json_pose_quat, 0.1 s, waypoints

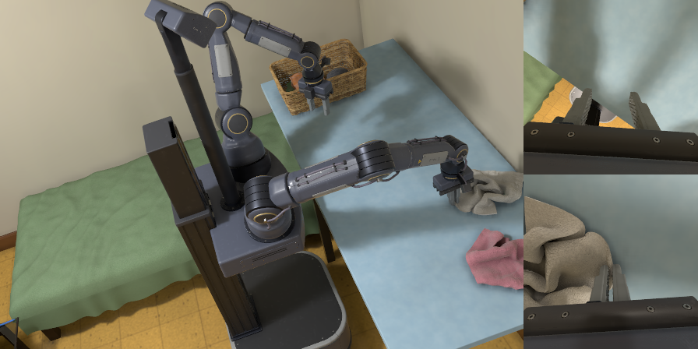R 630 -237 815, 4 0 -100, -100 -3 -4, 5. L 359 198 991, 0 0 -100, 57 -82 0, 52. Base. Camera 19 -1312 2201, 4 73 -68, 94 -25 -22
{"right": {"position": [0.630, -0.237, 0.815], "rotation": [0.016, -0.718, 0.695, -0.016], "gripper": 0.005}, "left": {"position": [0.359, 0.198, 0.991], "rotation": [0.000, -0.953, -0.301, 0.000], "gripper": 0.052}, "base": [0.000, 0.000, 0.000]}

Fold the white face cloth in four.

{"right": {"position": [0.628, -0.237, 0.811], "rotation": [0.014, -0.718, 0.696, -0.011], "gripper": 0.004}, "left": {"position": [0.359, 0.197, 0.992]}, "base": [0.000, 0.001, -0.001]}
